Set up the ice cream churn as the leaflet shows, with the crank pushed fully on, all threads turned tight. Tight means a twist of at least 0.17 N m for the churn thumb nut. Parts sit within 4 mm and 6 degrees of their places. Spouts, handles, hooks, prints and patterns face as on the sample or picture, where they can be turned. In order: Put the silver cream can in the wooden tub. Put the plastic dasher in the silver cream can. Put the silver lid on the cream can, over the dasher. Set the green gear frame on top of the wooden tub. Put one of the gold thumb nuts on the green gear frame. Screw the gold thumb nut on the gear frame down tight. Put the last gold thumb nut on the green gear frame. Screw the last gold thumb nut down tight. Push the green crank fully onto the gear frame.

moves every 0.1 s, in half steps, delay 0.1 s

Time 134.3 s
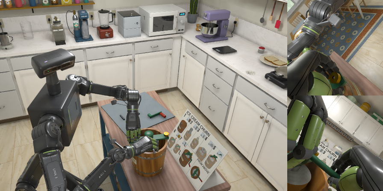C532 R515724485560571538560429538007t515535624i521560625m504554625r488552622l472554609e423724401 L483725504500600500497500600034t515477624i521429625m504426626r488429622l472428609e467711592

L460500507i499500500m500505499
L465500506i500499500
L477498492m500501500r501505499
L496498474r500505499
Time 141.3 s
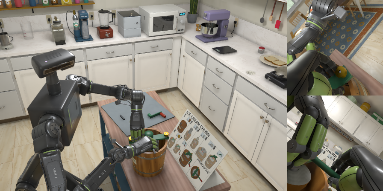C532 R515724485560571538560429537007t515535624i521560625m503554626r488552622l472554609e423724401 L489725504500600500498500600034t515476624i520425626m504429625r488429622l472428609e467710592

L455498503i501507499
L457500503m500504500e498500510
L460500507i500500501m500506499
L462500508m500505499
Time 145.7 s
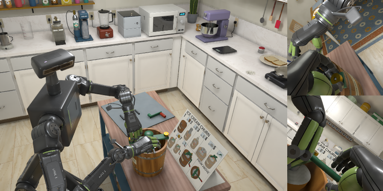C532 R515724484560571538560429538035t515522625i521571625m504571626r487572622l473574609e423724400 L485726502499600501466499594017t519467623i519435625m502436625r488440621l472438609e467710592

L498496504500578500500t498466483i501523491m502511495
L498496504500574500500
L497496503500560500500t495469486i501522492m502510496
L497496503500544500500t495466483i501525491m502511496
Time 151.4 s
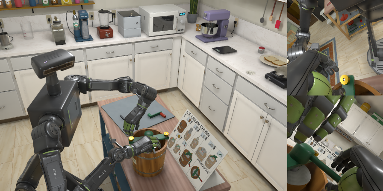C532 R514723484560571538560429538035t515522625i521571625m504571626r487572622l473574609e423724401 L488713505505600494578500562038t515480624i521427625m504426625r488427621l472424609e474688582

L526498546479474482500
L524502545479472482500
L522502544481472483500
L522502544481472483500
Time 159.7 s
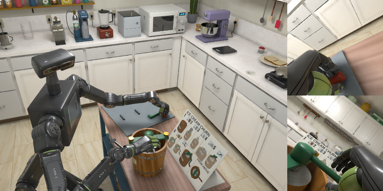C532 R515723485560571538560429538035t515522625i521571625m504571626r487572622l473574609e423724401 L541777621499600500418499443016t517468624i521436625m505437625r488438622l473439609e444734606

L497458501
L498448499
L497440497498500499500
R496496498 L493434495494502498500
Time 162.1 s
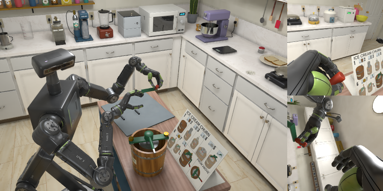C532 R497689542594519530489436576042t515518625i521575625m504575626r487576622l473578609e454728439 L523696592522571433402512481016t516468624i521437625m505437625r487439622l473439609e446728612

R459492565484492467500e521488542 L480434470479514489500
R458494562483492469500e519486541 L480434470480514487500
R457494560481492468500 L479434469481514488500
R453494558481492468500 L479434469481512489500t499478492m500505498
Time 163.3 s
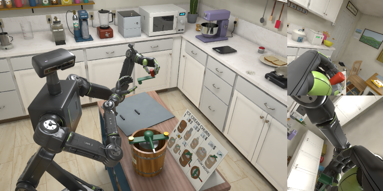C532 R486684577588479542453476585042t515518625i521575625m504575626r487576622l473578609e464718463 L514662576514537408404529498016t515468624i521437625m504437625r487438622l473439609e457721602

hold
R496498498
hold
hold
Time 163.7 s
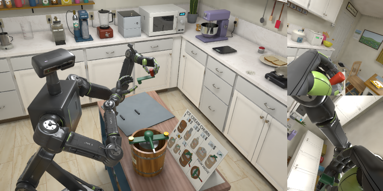C532 R486684577588479542453476585042t515518625i521575625m504575626r487576622l473578609e464717463 L513662576514536408404529497016t515468624i521437625m504437625r487438622l473439609e457721602

R498498495 L498498495
R497500492
Lt499478492i500512496m500505498r501506498
R497498497
hold
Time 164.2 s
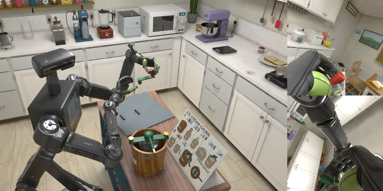C532 R486684576588479542453476585042t515518625i521575625m504575626r487576622l473578609e464718462 L514662576514537408404529497016t515468624i521437625m504437625r487438622l473439609e457721602

hold
R508490501496500505500t501504500i500499500m500498500r500497500l500497500
R518482503492498508500t501511498i500495499m500497499
R524482506492498508500t501505499i500498499m500498499
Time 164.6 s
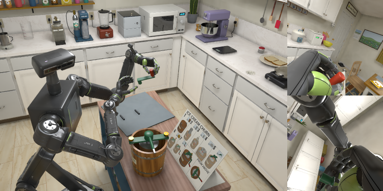C532 R487683576588481543454477585042t515519625i521575625m504575626r487576622l473577609e465716462 L514662576514537408404529497016t515468624i521437625m504437625r488438622l473439609e457721602

R527486507496498505500t501511498i500494499m500496499
R525490508t499496501i500500501m500499500
R518492508499500502500
R509494504t499493501
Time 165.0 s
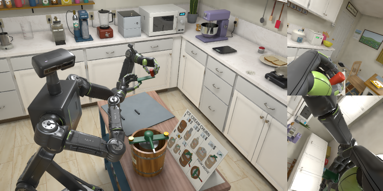C532 R493681579588485544453478586028t516528623i521570625m504571625r487573622l473575609e468709463 L514662576514537408404529497016t515468624i521437625m504437625r488438622l473439609e457721602

hold
Rm500501500
hold
Rt500505500i500494499m500496500r500494500l500496500
hold
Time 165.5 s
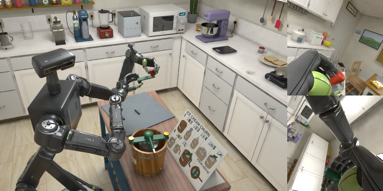C532 R494681579589486544454478586036t515521624i521572626m504572625r487573622l473575609e468708463 L514662576514537408404529497016t515468624i521437625m504437625r488438622l473439609e457721602

Ri500494500r500494500l500496500
Rt500504500i500496500m500496500r500494500l500495500
Rt500503500i500497500m500496500r500494500l500495500
Rt500503500i500495500m500496500r500494500l500495500
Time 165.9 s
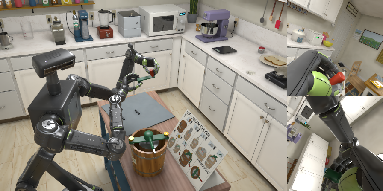C532 R494681579589486544454478586025t515526624i521565625m504568625r487566622l473570609e468708463 L514662576514537408404529497016t515468624i521437625m504437625r488438622l473439609e457721602

Rt500504500m500495500r500494500l500495500
Rt500504500i500496500m500496500r500495500l500495500
Rt500499500i500501500m500495500l500494500
Rt501506498i500496499m500499499 L497498497
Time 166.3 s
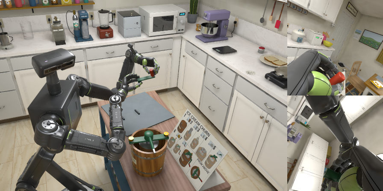C532 R494681579589486544454478586019t515529625i521562626m504563625r487558622l472563609e468708463 L514662576514537408404529497016t515468624i521437625m504437625r488438622l473439609e457721602

Rt502519494i499490497m500497498
R499498497t503530488i499484494m500494497
Rt503531487i499483493m500492496
Ri499482493m501491496r500499500l500499500
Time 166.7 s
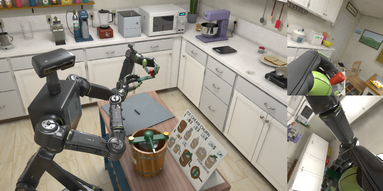C532 R495681580589486544454478586016t515531624i521562625m504563625r487557622l472559609e468708463 L514662576514537408404529497016t515468624i521437625m504437625r488438622l473439609e457721602

Rt503529488i499481493m501490496 Lt500478492r501507497
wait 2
Lt500483495i499508498m500504499r500505498
Lt500494499i500503500m500501500r500502499
Lt500501500i500499500m500499500r500499500l500499500
Lt500503500i500497500m500497500r500497500l500496500
Lt500504500i500495500m500495500r500495500l500494500
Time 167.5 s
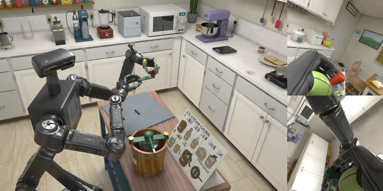C532 R495681580589486544454478586015t515532624i520562626m504563625r488556622l472558609e468708463 L514662576514537408404529497018t515470625i521436625m504436625r488438621l473439609e457721602

Lt500511500i500488500m500490500r500488500l500489500
Li500491500l500489500
Lt500507500i500495500l500491500
Lt500502500
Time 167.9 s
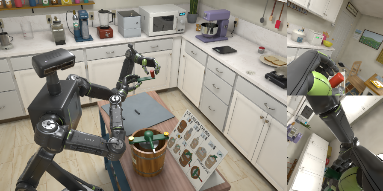C532 R495681579589486544454478586015t515533624i520562626m504563625r488556622l472558609e468708463 L514662576514537408404529497037t515479625i521426625m504428625r488428621l473428609e457721602

hold
hold
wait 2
Rt502528488i500480492
L498496499
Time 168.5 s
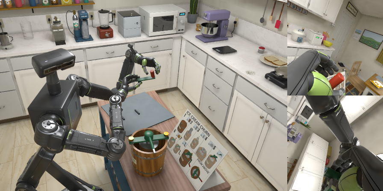C532 R495681579589486544454478586015t516533624i520562626m504563625r488556622l472558609e468708463 L514662576514537408404529497040t515481624i521426625m504426625r488425621l473424609e457721602

L495492511
L491486527
L489480541501502498500
L488478547503502497500
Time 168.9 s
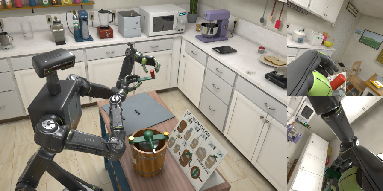C532 R495681579589486544454478586015t515532624i522562626m504563625r488556622l472558609e468708463 L513660580514537408404529497040t515481624i521426625m504426625r488425621l473424609e457720604

L490486528
L495492507
L497496497501500498500
hold
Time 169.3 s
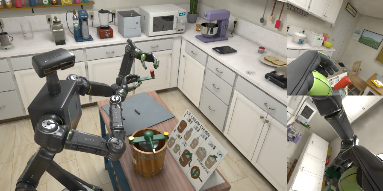C532 R495681580589486544454478586015t515532624i522562626m504563625r488556622l472558609e468708463 L512658586513538408405530499040t515481624i521426625m504426625r488425621l473424609e457716608

L497498497
R497496497 L497500497503500499500t500494500i500505500m500505500r500505500l500504500
R504496485502502505500e501496492 L494506484512506492500e504502491
R512496468508506512500e499504482 L489514469522512484500t500494500i500505500l500504500
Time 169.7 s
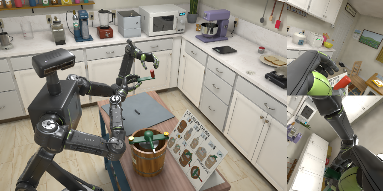C532 R495681579589487544454478586015t515532624i522562626m504563625r488556622l472558609e468708463 L512659585514539409405532500035t515478625i521428625m504428625r488427621l473425609e457716608

R520496448513510521500t502527489m500489495 L487518460526514481500t500495500i500505500m500505500r500505500l500504500
R526498435514514528500 L484520461527514479500t500496500i500505500m500505500r500505500l500504500
R529498428517514531500 L483520464528514480500t500496500i500505500l500505500e489508510
R528498429518514529500 L482524466528512481500t500495500i500505500m500505500r500505500l500505500e482506523
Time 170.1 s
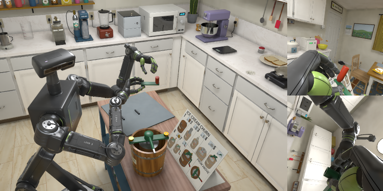C532 R500681567593500536467463587015t516532624i522562626m504563625r488556622l472558609e468710457 L509664578511555417412544517023t515472625i521434625m504434625r488434621l473430609e458718606

R526500429516516529500 L484526467529512482500i500505500m500505500r500505500l500505500e485508515
R525502428516516529500 L482530466529514482500t500496500i500505500m500505500r500505500l500505500
R524504425518514529500 L479534467530514485500t500495500i500505500m500505500r500505500l500505500
R524506423517514531500 L479542467532512487500t500495500i500504500m500505500r500505500l500505500
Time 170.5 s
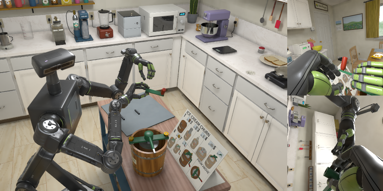C532 R507683552595518527487446583015t516532624i522562626m504563625r488556622l472558609e465714449 L506671572512570430421549536013t515468625i521440626m504440625r488439621l473437609e455719609

R522508424515514530500 L477550466531512489500t500498499i500502499m500501500e475514522
R519508425516516529500 L475558463529514489500t500490497i500506498m500503499e470518524
R517510425516516529500 L478564451524518484500t500496498i500503499m500501499
R518514423515514530500e483502453 L484566436517524481500t501489497i499506499m500503499
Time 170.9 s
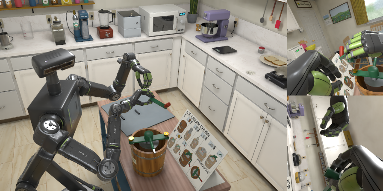C532 R512686535591537520509436576015t516532624i522562626m504563625r488556622l472558609e461717440 L501684565513583446430546554001t516461623i521445624m504443625r488443621l473441609e450722612

R517514420518514529500e481498453 L491558424506526481500t502485494i499508497m500504498
R518516418518516529500 L499548421497528481500t502484493m500504498
R515518419515514530500 L505538424489526480500t499506503i500497501m500498502
R513520419515514530500 L508532425485526478500t500508503m500497502
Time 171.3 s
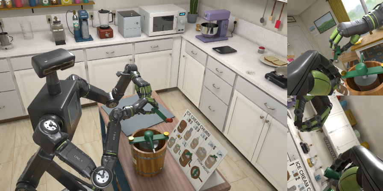C532 R516690518582555516533432565015t516532624i522562626m504563625r488556622l472558609e457717430 L501696549515583446450554568000t515454621i521446625m504447623r488444621l473441609e447732605

R511520420516514529500t501527489 L509528428484524478500t500508503
R509524419516516529500 L511524429483524479500
R508524416515516530500 L513522429483524479500
R508528416515514530500 L512522431483522479500e498518454
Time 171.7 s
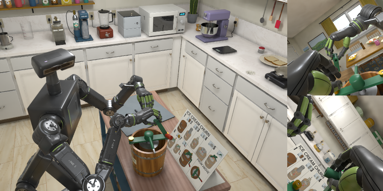C532 R519696500569571516555435552015t515532624i522562626m504563625r488556622l472558609e451718419 L504702532516572433472568567003t515463624i521444625m504444625r488444621l473441609e445740593

R508530416515514530500 L511538444486516483500e489518476
R506532415517514531500 L507552457491510490500e483516495
R504532415516514529500 L502548475495506496500e483510508
R501534416516514529500 L500534489e488506508
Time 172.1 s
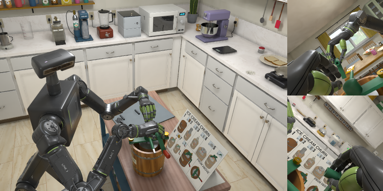C532 R520704481552583519574445538015t515532624i521562626m504563625r488556622l472558609e442716409 L506711520515565425487576563004t515463624i521444625m504444625r488444621l473441609e443744587

R500536415515514530500 L499516497e492504503
R499540417515514530500
R495548441513512525500
R491552475509510519500
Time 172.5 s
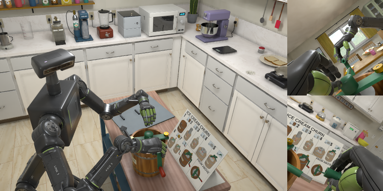C532 R520714463535590525588460523015t515532624i521562626m504563625r488556622l472558609e432714399 L506715519515564425488577563004t515463624i521444625m504444625r488444621l473441609e441745588

R489542504504506511500
R492526518500502504500
R495512517
hold
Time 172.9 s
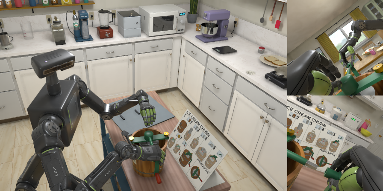C532 R519722463529592527592466519015t515532624i521562625m504563625r488556622l472558609e429716399 L506715519515564425487577563004t515463624i521444625m504444625r488444621l473441609e441745588

hold
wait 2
R498496504
R498494506 L498498506
R498494506e503496499
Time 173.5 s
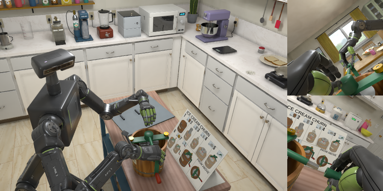C532 R519723464529592527592466519015t515532624i521562625m504563625r488556622l472558609e429717399 L506715519515564425487577563004t515463624i521444625m504444625r488444621l473441609e441745588

Re503494499
L497498503
hold
hold
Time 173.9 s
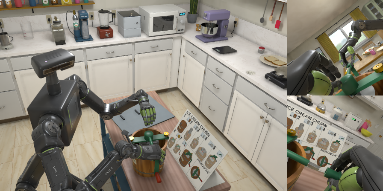C532 R519722464529592527592466519015t515532624i521562625m504563625r488556622l472558609e430716399 L506715520515564425487577563004t515463624i521444625m504444625r488444621l473441609e441745588

R498498506 L497510503
R495500511499502497500 L497524503
R494500513 L498534499
R495500511501502498500 L499536493498500499500
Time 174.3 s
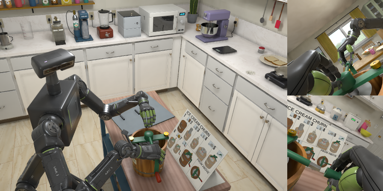C532 R518723466530592527592465519015t515532624i521562625m504563625r488556622l472558609e430717399 L506718520515564425487577563004t515463624i521444625m504444625r488444621l473441609e439746588

R497498507501502498500 L498532488
L498526488
L499514493
L499504497
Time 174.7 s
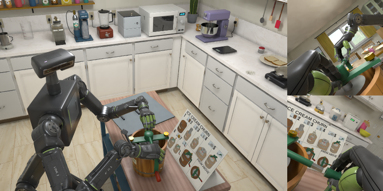C532 R518723466531591527592464517015t515532624i521562625m504563625r488556622l472558609e430718400 L506725517515564424488577562004t515463624i521444625m504444625r488444621l473441609e436749586

hold
hold
Rt502526490m501488494r501494496
Rr501489495
Rr501490495
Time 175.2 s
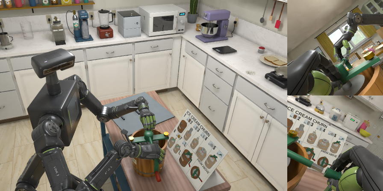C532 R518723466531591527592464517015t515532624i521561625m504562625r488553620l472558609e430718400 L507725517515564424488577562004t515463624i521444625m504444625r488444621l473441609e436749586

Rr501493495
Rm500489495
Rt502528489r501497497
Rr500497496
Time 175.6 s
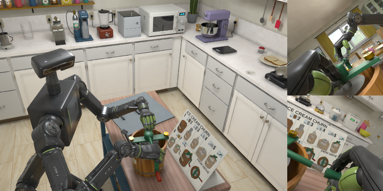C532 R518723466531591527592464517015t514531624i521561625m505562625r489544614l472558609e430718400 L507725517515564424488577562004t515463624i521444625m504444625r488444621l473441609e436749586

hold
hold
R498496506498502504500 L497498501
R498496510499504506500 L498498499
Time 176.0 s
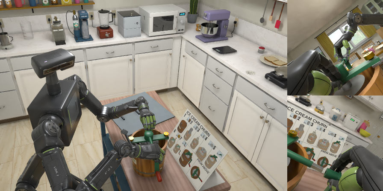C532 R518723466530592527592465517015t514531624i521560625m504562625r489541610l472558609e430718400 L507725517515564424488577562004t515463624i521444625m504444625r488444621l473441609e436749586

R498494514500504504500 L499498497
R496496514 L499496497
R494496513499500502500 L499498497
R494496513 L499498497
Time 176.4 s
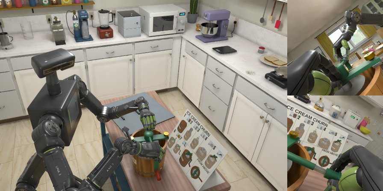C532 R518723469528592526593468515015t514531624i521560625m504562625r489541610l472558609e433718402 L507725516515564424488577562003t515463624i521444625m504445625r488444621l473441609e436749585

R497496512 L500498496
R494498513 Li501499500m500498501e503496508
R494498515 L498500495
R493498517 L499500493i501497501m500495502
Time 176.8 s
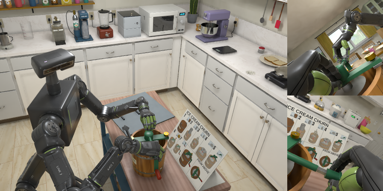C532 R518723470528593525594468515015t512531624i521560625m504562625r489541610l472558609e434718403 L507725516515564424488577562001t515463624i521446625m504447624r488444621l473441609e436748586

hold
Li500496502m499493503
Li500495502
Li500494502m499492504
R493498510 Lm499492503
R494498515502500501500 Li500493502
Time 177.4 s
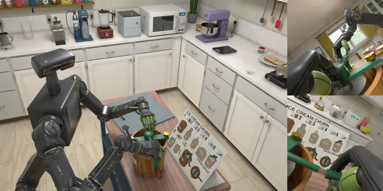C532 R518723471528593525594468515015t511531624i521560625m504563625r489541610l472558609e434719404 L507725516515563424488577562001t515463624i521447625m504446624r488444621l473441609e437748586

R491498520502502501500 Lm500492504
R490498524504502500500 L499502491i500492502m500491504
R489498526504502500500
R488498528504502502500 L498502488i501491502m500490504
